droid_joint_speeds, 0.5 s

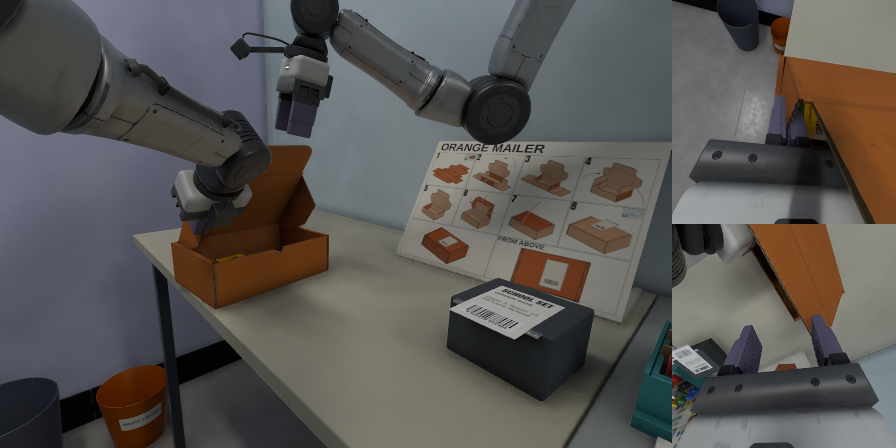R joints 18 5 -45 111 15 -107 -21, 402 6 286, 18 13 -97, 94 -32 13, 63. L joints 19 32 -66 96 -18 -59 78, 461 154 133, 74 2 -67, 0 -100 -2, 2. Torso joints 588. Base. Camera -85 368 260, 70 -67 -23, -69 -72 1

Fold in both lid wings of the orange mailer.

[0.44, -0.16, -0.11, -0.83, 0.28, 0.07, -0.59, 0.34, 0.00, 0.00, 0.00, 0.00, 0.00, -0.01, 0.00, 0.99, 0.000, 0.000, 0.000, 0.000]
